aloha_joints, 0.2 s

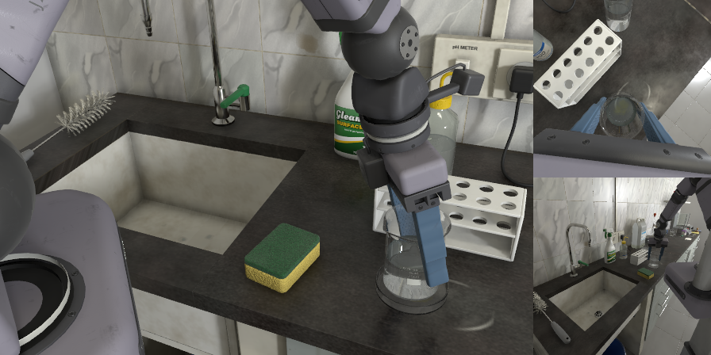R joints -12 27 116 -14 24 35, 494 62 920, 24 -5 -97, -20 -98 0, 73. Torso joints 844. Camera 172 -354 1346, 26 81 -53, 94 -34 -6
[-0.204, 0.476, 2.027, -0.244, 0.424, 0.619, 0.57, 0.844]

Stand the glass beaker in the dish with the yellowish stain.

[-0.204, 0.495, 2.028, -0.254, 0.403, 0.631, 0.49, 0.845]
